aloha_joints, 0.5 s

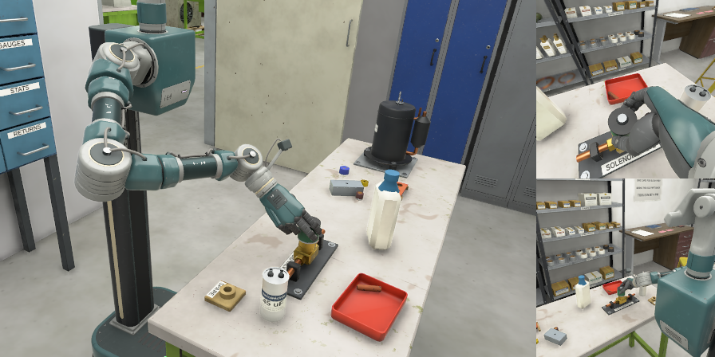R joints 56 51 -79 113 14 -63 131, 592 -119 955, 41 49 -77, 75 -66 -1, 45, tips 16 16 125, 24 76 125, 6 77 125, -10 43 56, -22 41 51. Torso joints 766. Base. Camera 854 -996 1525, -36 82 -44, 90 43 7
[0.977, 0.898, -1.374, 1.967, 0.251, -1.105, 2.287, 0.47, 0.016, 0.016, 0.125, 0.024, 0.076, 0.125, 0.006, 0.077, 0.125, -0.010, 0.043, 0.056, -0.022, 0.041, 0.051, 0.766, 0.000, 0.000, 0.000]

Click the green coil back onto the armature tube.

[0.974, 0.899, -1.373, 1.965, 0.250, -1.098, 2.286, 0.59, 0.017, 0.008, 0.124, 0.024, 0.082, 0.125, 0.005, 0.083, 0.125, -0.010, 0.042, 0.057, -0.022, 0.040, 0.052, 0.766, 0.000, 0.000, 0.000]
